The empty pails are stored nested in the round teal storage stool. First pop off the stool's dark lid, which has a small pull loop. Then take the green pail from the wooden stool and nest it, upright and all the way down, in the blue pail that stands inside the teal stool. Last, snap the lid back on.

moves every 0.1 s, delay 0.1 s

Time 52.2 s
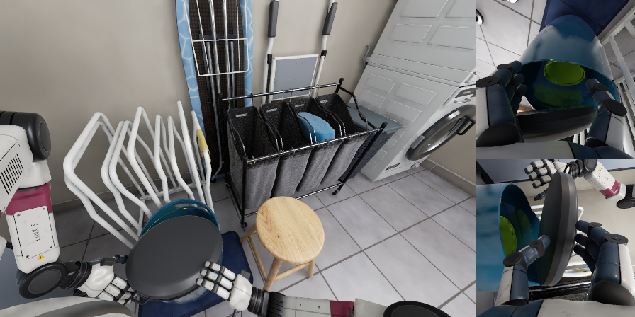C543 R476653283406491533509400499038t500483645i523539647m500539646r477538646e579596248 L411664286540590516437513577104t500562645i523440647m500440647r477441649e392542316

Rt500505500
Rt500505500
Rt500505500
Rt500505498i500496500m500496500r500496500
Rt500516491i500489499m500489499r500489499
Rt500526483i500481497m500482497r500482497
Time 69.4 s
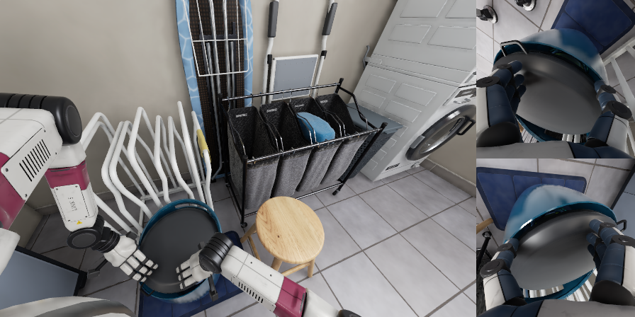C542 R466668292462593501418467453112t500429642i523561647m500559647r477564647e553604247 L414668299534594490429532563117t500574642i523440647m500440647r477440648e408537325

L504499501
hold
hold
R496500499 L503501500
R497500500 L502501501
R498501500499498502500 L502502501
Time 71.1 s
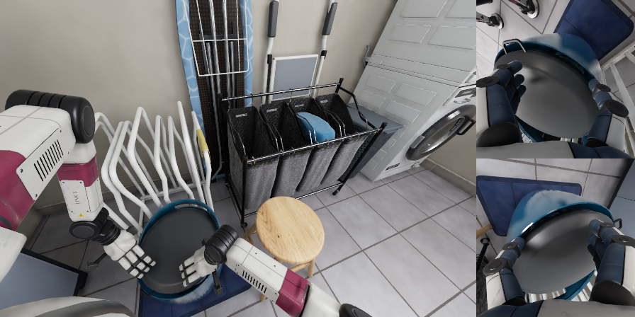C542 R469667292461592496419464453101t500440645i523561647m500559647r477564647e556603247 L411667301533593485430535562106t500564645i523440647m500440647r477440648e411538326

R508492500501500501500e509501497 L492492501500500499500
R510480498505500500500e517501496 L495477500506500499500
R513470496509500499500e524499496 L500463498511500498500
R515465496510500498500e527497497 L510464497512500498500
R518467495509500499500e527496497 L520473499509500499500
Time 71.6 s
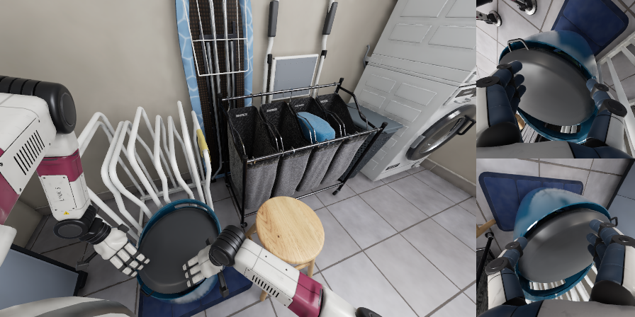C542 R475658292461592505419468450099t500442645i523561647m500559647r477564647e566603246 L409656301535593495431530566104t500562645i523440647m500440647r477440648e403524322

R523470496506500499500e528494497 L532486502505500499500
R528472496503500499500e529492497 L541494504
R532473496e530491496 L545499504
R531476496500499500500e529491496 L547500505
R520485498e518494497 L547500505
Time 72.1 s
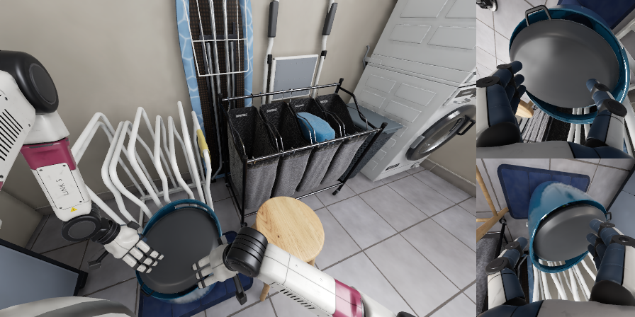C543 R489642289462592513419474448099t500442645i523561647m500559647r477564647e581599244 L428651302536593501431526567104t500562645i523440647m500440647r477440648e411520324

L547500505
L547500504
L544500504
L528500503
L510500501
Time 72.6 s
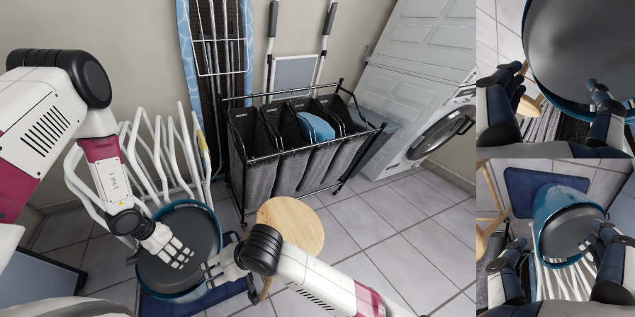C543 R492640289462592512419473447099t500442645i523561647m500559647r477564647e582598243 L452651305536593501431526568104t500562645i523440647m500440647r477440648e430521329

hold
hold
L501509500
L502518500
L502520500
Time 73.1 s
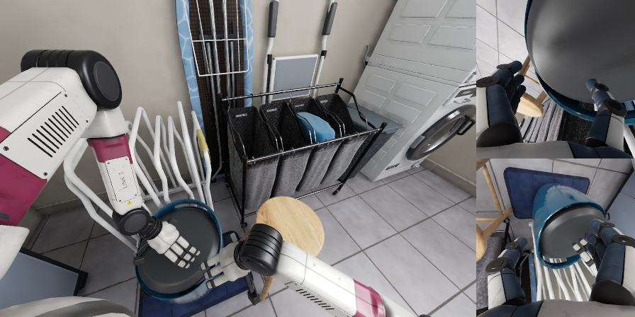C542 R492640289462592512419474447099t500442645i523561647m500559647r477564647e582598244 L453654305536593501431526568104t500562645i523440647m500440647r477440648e431525330

L501516500
L501511500
L500508500
L500507500
L500509500
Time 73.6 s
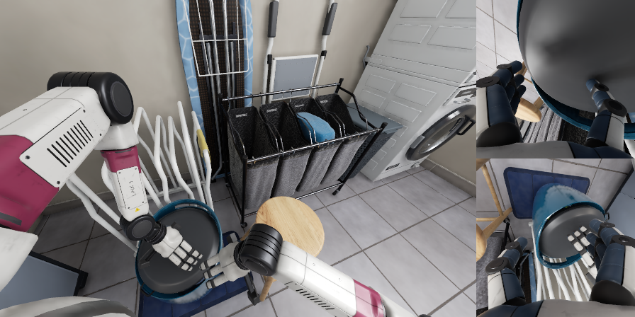C542 R492640289462592512419474447099t500442645i523561647m500559647r477564647e582598244 L454660305536593502431525568104t500561645i523440647m500440647r477440648e433531331

hold
hold
hold
hold
hold
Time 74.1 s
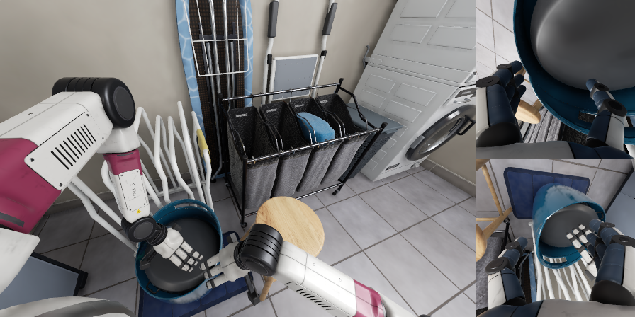C542 R492640289462592512419474447099t500442645i523561647m500559647r477564647e582598244 L454662305536593501431526568104t500562645i523440647m500440647r477440648e432532331

Lt500495502i500502501m500503501r500502501
Lt500471508i500517506m500517506r500513505
Lt500444506i500533509m500533509r500528508
Lt500422495i500542508m500542508r500545506
Lt500419479i500538504m500538504r500539503
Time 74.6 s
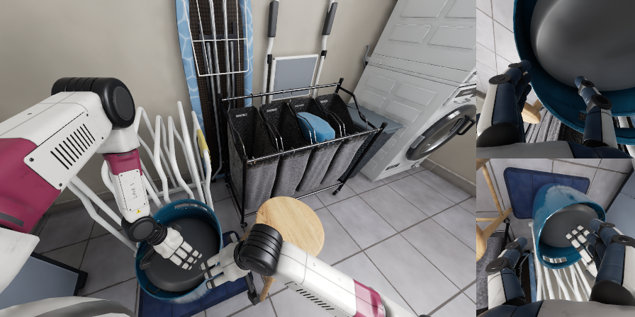C543 R492640289462592512419473447099t500442645i523561647m500559647r477564647e582598244 L454662305536593501431526568040t500522653i523464655m500464655r477461656e432532331

Lt500438475r500524500
Lt500462479r500509500
Li500507498m500511498r500503499
Lt500493494i500510492m500523491r500507493
Lt500506499i500506475m500524474r500509476
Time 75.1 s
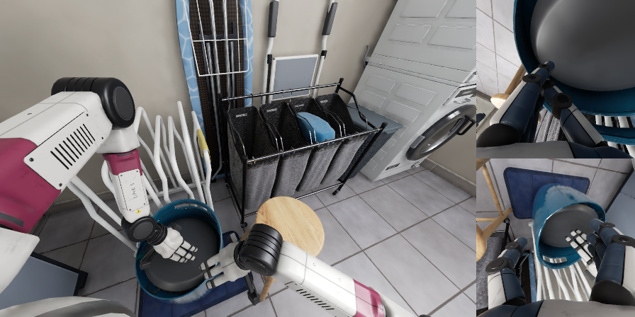C543 R492640289462592512419473447099t500442645i523561647m500559647r477564647e582598244 L454662305536593501431526568000t500479643i523492654m500469657r477488655e432532331

Lt500519501i500502460m500520457r500503459
Lt500518500i500491461m500515456r500496462
Lt500523505m500515464r500494477
Lt500511501m500508480r500494489
Lt500507501i500496497m500500494
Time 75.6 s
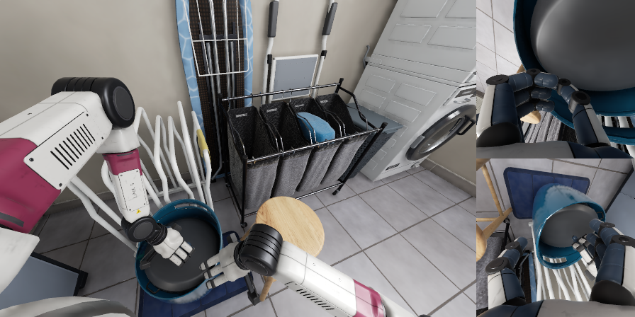C543 R492640289462592512419473447099t500442645i523561647m500559647r477564647e582598244 L454662305536593501431526568000t500499644i523491609m500487611r477491611e432532331

Lm500500498
L496500504500494501500t500501501m500501498
L490500513500484504500e501497500
L486500519500477506500m500501499e502495500
L485500521500475506500e501494500
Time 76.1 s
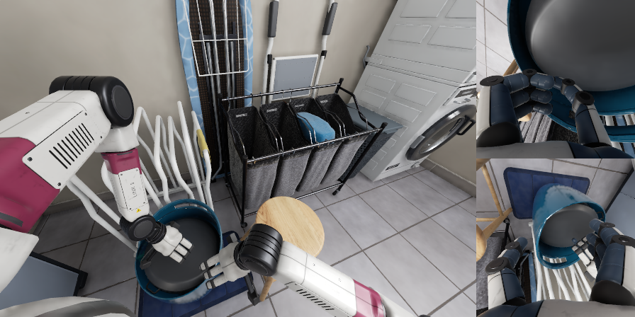C543 R492640289462592512419473447099t500442645i523561647m500559647r477564647e582598243 L450662309531595507418523553000t500501644i523489608m500487609r477489609e432531331

L484499522500475506500t500499500
L484499522500475507500t500499501m500501499
L485499521500475507500e518494501
L485500522501475506500e528496501
L485500522501475506500t500499500m500501500e531498500
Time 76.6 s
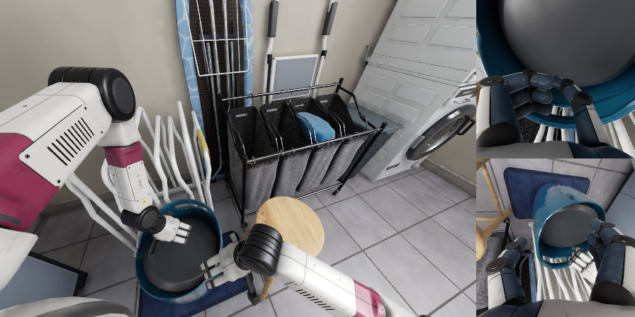C543 R492640289462592512419473447099t500442645i523561647m500559647r477564647e582598243 L442661321515597518401513511000t500501645i523489608m500488608r477489609e437528331

L484499522500475507500e531498499
L485500521500475507500e531499499
L486502522501476506500e530501498
L487506521501480505500e526507498
L488511520500484504500e519513499
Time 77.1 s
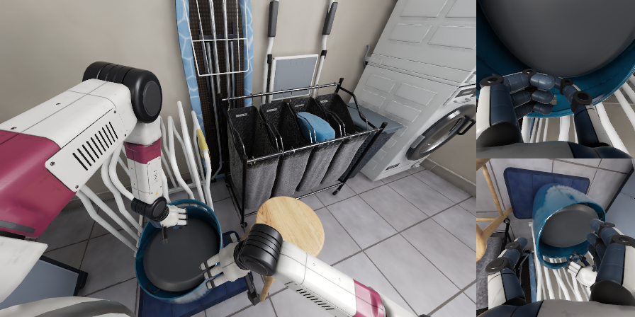C542 R492640289462592512419474447099t500442645i523561647m500559647r477564647e582598244 L433663333496598521405503468000t500500645i523489608m500489608r477489609e452528330

L490520517500489503500e514521500
L492527515500494502500e509528499
L493531514
L493533513
L494531511
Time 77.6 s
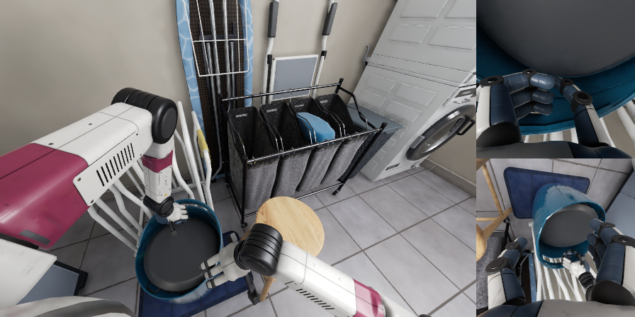C542 R492640289462592512419473447099t500442645i523561647m500559647r477564647e582598244 L429677341491598519409500458000t500500645i523489608m500489608r477489609e453543330

L496526508
L498520505
L499517502
L500516501
L500516500
